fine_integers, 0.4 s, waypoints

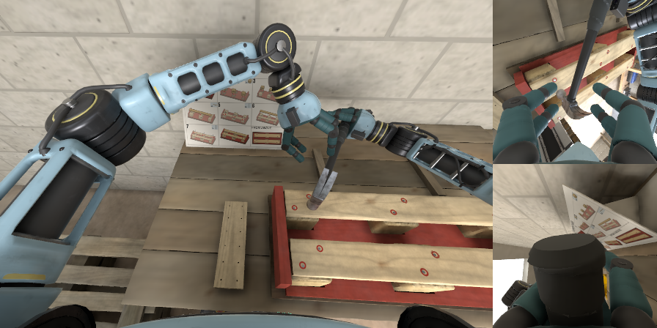R 596 -239 192, 51 86 4, 3 3 -100, 0, tips 19 25 122, 19 34 138, -19 14 140, -19 -11 140. L 417 -159 224, -29 -51 -81, -23 -78 58, 50, tips 19 33 131, 19 -33 131, -19 -33 131, -19 33 131. Base. Head 0 50. Camera 131 -2 517, 63 0 -77, 0 -100 0
59628,-23911,19171,-14962,4034,-4397,0,1866,2529,12213,1857,3397,13792,-1857,1374,14040,-1857,-1146,14005,41682,-15863,22358,24982,-4134,-2869,4962,1858,3298,13139,1857,-3285,13105,-1857,-3307,13099,-1857,3260,13094,0,0,0,16,8801

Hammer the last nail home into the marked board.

59918,-24148,19332,-14827,5340,-3886,0,1866,3451,11283,1857,2082,13723,-1857,364,13843,-1857,-1189,13977,41978,-17962,22096,24498,-6969,-2230,4985,1858,3319,13141,1857,-3334,13145,-1857,-3266,13112,-1857,3291,13097,-1,6,3,4,8805
